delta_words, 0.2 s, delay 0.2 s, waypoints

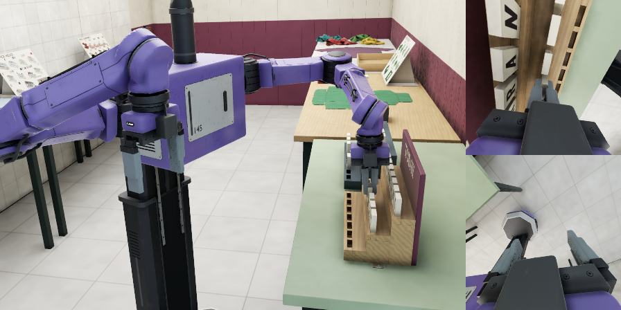R -149 318 785, 0 100 0, -58 0 -81, 94. L 343 530 1153, 5 100 -5, -97 6 22, 11. Base. Camera 648, -1 34 94, 100 4 0

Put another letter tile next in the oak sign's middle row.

R right 0 L right 4 down 8 near 2 tipaway 2 tipleft 2 close 11 B500500500
